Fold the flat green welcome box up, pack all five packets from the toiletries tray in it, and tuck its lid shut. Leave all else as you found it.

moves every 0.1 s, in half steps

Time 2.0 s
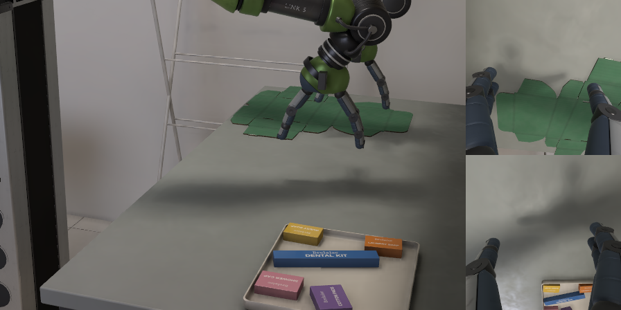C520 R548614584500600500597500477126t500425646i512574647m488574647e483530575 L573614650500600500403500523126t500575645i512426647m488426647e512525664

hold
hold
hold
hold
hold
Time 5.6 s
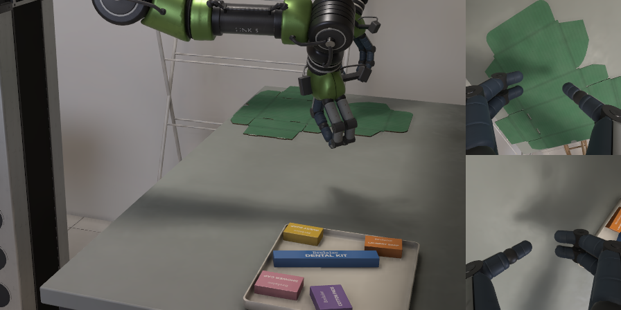C520 R552611565520598494528489405029t500476630i512522631m488522631e460545565 L579609690515599497425510435055t500536640i512464642m488464642e500536689

R487480481514542496500t500501500i500499500m500499500 L486482561492462498500t500504500i500496500m500496500
R486478483514542496500t500501500i500499500m500499500 L484482560492462498500t500503500i500497499m500497499
R484476483516542496500 L482480559492462498500t500504500i500497499m500497499
R483472487518542495500 L480480559492460500500
R481470486520542496500 L478478558490460499500
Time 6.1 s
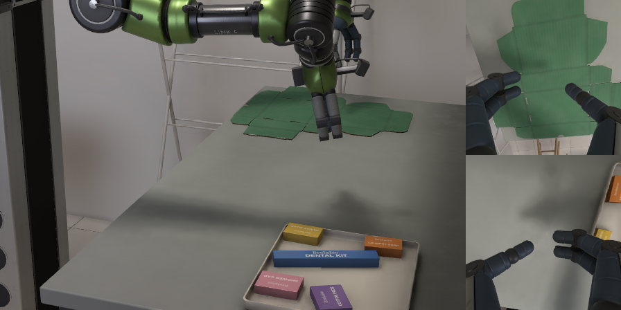C520 R549605561522598500492502400024t500479629i512520631m488520631e452548564 L576605705518598495451505413062t500540639i512461640m488461640e493539695

R480470490520540497500 L475478557490460499500
R482470490520538497500 L474480553490464497500
R487478494513526498500 L481484536494476498500
hold
L497496503
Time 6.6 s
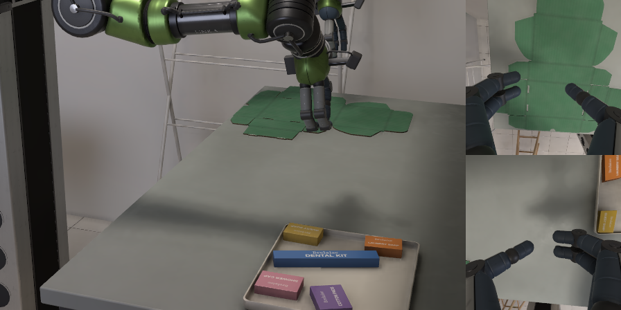C520 R546600560524597505471512405024t500479629i512520631m488520631e445550565 L572602714520598494469500405062t500540639i512461640m488461640e488542698

hold
L498498499500500500500
hold
L496498499
R494498500 L496498499
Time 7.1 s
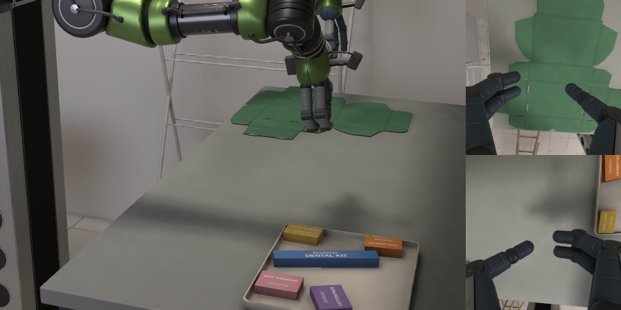C520 R546601560524597505471512405024t500479629i512520631m488520631e445550565 L572602714520598494469500405062t500540639i512461640m488461640e488542698

R494498500 L494496498
hold
R496498499
L498498499
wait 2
R498502499 L498500499
R498512499e504512499 L498512499e502512501
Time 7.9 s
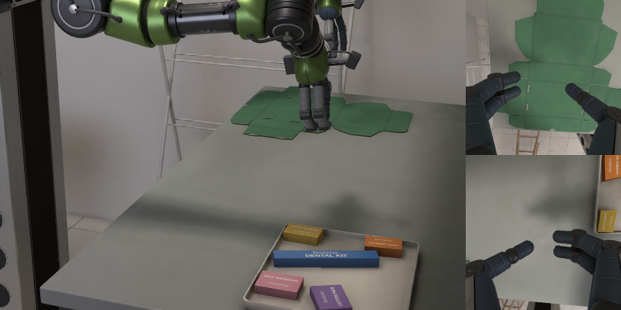C520 R546600560524597505471512405024t500479629i512520631m488520631e444550565 L572602714520598494469500405062t500540639i512461640m488461640e487542698

R498528499e504530499 L498528499e502530501
R498546499e502546499 L496546499e502546501
R498560499e502550499 L498558499e502550501
R498560499e502550499 L498558499e502550501
R496556499e502550499 L498554499e502550501
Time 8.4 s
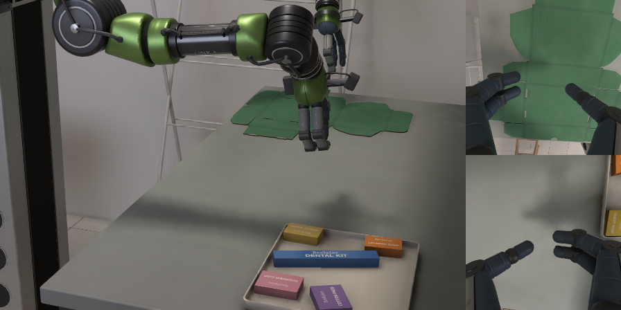C520 R546611560523597505472512405024t500479629i512520631m488520631e444559565 L572612714520598494469500405062t500540639i512461640m488461640e488551698

R496550499e502550499 L498550499e502550501
R496548499e502550499 L496548499e502550501
R499548498e504550499 L496548499e502550501
R499548498e504550499 L498546499e502550501
R498538499e504550499 L499536498e502550501
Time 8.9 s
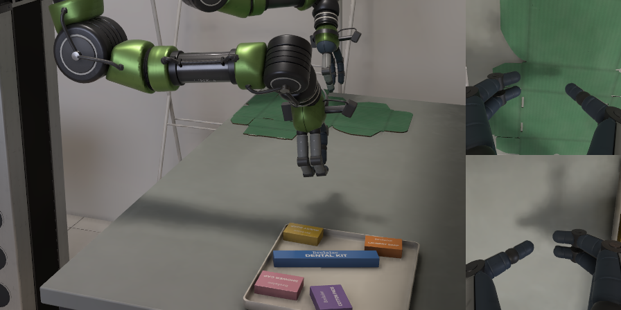C520 R545622560524597505472512405024t500479629i512520631m488520631e444570565 L571624714520598494469500405062t500540639i512461640m488461640e487562698

R498522499e502534499 L499520498e502536501
hold
hold
hold
hold
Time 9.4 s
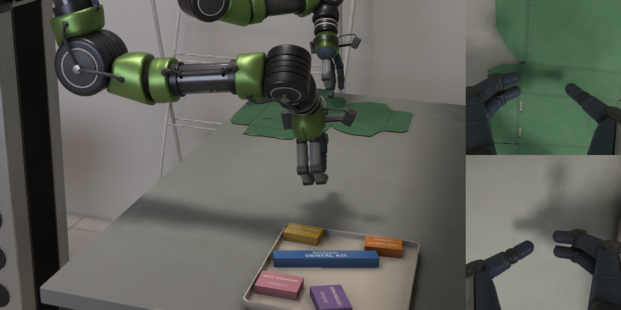C520 R546625560524597505472512405024t500479629i512520631m488520631e444575565 L572627714520598494469500405062t500540639i512461640m488461640e487567698

hold
L505528504505500512500
L509554505508500523500
L508560502508500523500
L502546499
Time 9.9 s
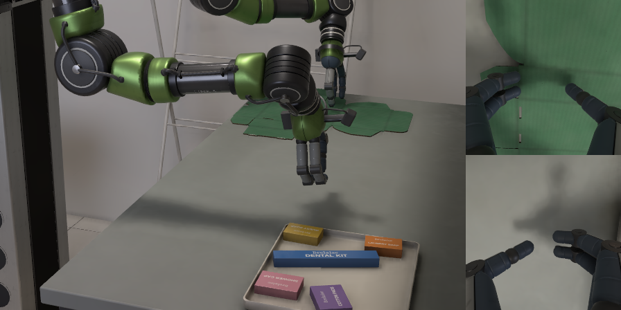C520 R546625560524597505471512405024t500479629i512520631m488520631e444575565 L573634715510599497469500405062t500540639i512461640m488461640e495562700

L496524486
L487512467
L479512437
L474512413t500503501m500503501
L469512395t500504501
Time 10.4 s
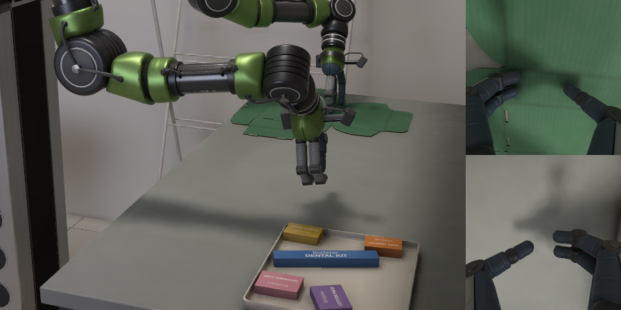C520 R545625560524597505472512405024t500479629i512520631m488520631e444575565 L571636707508600498469501405061t500537638i512461640m488457639e492565696

L467512388t500505501m500506501
L465512385t500506501
L465512387t500506501m500507501
L465512387t500506501m500507501
L465512387t500506501
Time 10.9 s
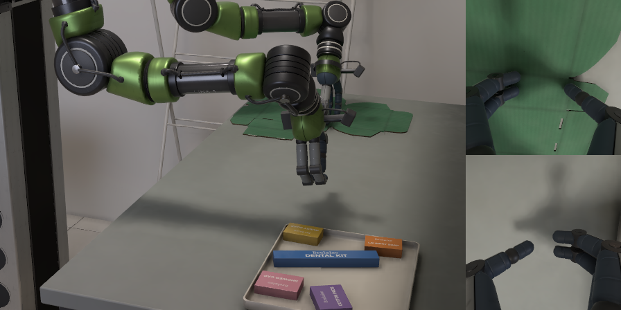C520 R545625560524597505472512405024t500479629i512520631m488520631e444575565 L565636683508600499469501405062t500539638i512461640m488459639e482571685

L465512387t500506501m500507501
L465512387
L464512389m500504502
L464512389t500504501
L466512390t500503501m500503502
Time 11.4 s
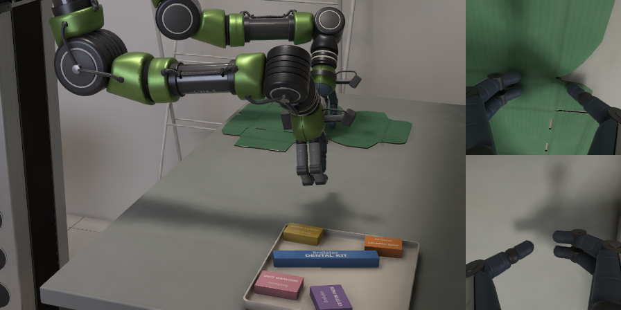C520 R545625560524597505472512405024t500479629i512520631m488520631e444575565 L559636659508600499469502405065t500543639i512461640m488462639e474574678

L466512390
L466512390t500500501m500504502
L464512389t500499501
L464512389t500498500
L464512391t500498500
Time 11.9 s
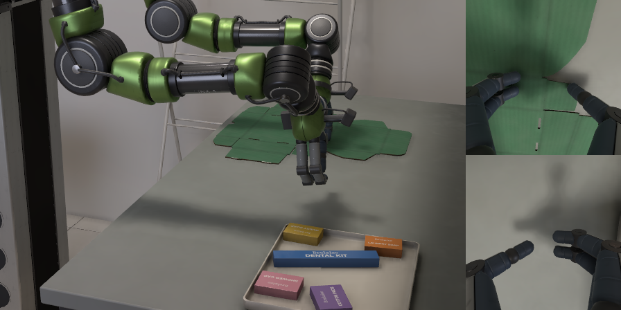C520 R545625560524597505472512405024t500479629i512520631m488520631e444575565 L554636637508600500469503405067t500543640i512461640m488458640e471575673

L466512392m500508501
L468512397t500499500m500509501
L473512415m500510501
L478512439t500499499m500511501
L485512466
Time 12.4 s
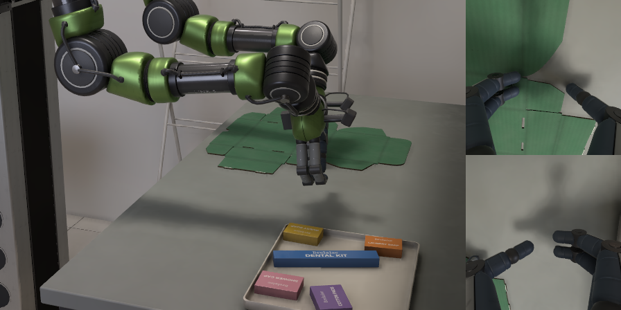C520 R545625560524597505472512405024t500479629i512520631m488520631e444575565 L548636614509600500469503405064t500541639i512461640m488459640e471574668

Lm500510501
Lm500510501
hold
hold
L494486505t500492491i500509491m500512491
